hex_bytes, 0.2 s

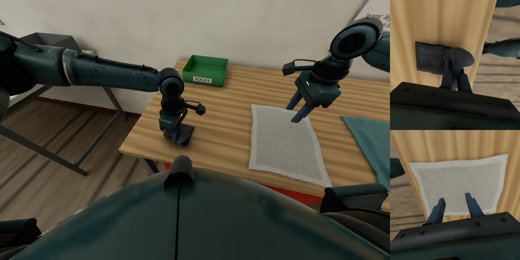R 325 303 309, 0 100 1, 13 -1 99, 48. L -70 400 286, -3 100 -9, -35 -10 -93, 13. Base. Head -5 52. Camera 1275, 0 79 61, 100 0 0

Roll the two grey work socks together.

8008008008008008008FB7FD77F7DA6727FC7BBF0F800800800800800
